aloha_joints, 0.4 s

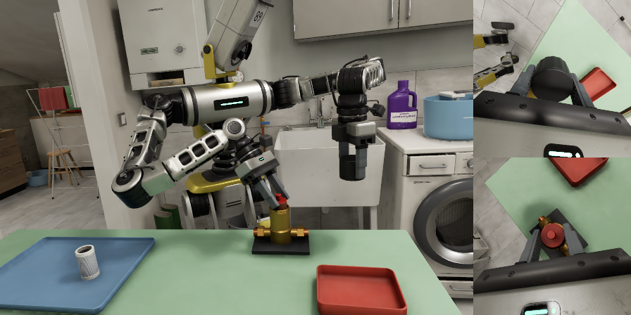R joints 53 27 -64 126 -144 91 50, 417 -13 124, 51 30 -81, 50 -87 0, 39. L joints 103 35 -99 90 -79 89 135, 483 156 187, -1 0 -100, 99 -16 -1, 59. Torso joints 431. Base. Camera 1081 -359 443, -91 34 -26, 37 92 -9
[1.799, 0.609, -1.729, 1.569, -1.381, 1.551, 2.353, 0.54, 0.924, 0.468, -1.120, 2.191, -2.506, 1.588, 0.872, 0.35, 0.431, 0.000, 0.000, 0.000]

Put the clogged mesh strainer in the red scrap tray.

[1.800, 0.609, -1.729, 1.569, -1.381, 1.551, 2.353, 0.44, 0.964, 0.453, -1.088, 2.202, -2.456, 1.636, 0.877, 0.25, 0.431, 0.000, 0.000, 0.000]
